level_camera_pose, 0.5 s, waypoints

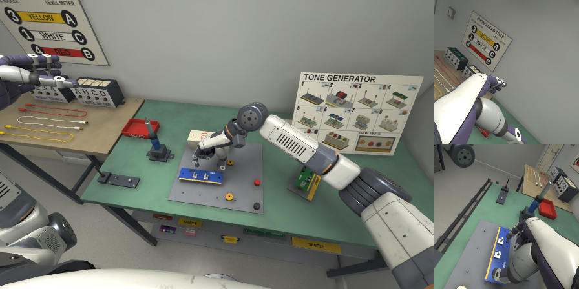R -27 500 328, -10 95 -29, -96 -1 27, 44, tips 15 7 125, 15 87 125, 7 44 74, -10 40 66, -21 39 60. L -334 198 372, 67 33 67, 69 6 -72, 96, tips 15 12 123, 21 -106 124, 4 -106 125, -13 -107 122, -28 -104 102. Base. Camera 1445, 0 76 65, 100 0 0
R493625332490595471404499527044t500500500i500500500m500500500r500500500l500500500 L416549343567533567569506428096t500500500i500500500m500500500r500500500l500500500 B500500500

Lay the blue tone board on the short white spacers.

R485626333496597475401500513044i500501501r500500499l499500500 L417549343567533567569506428096
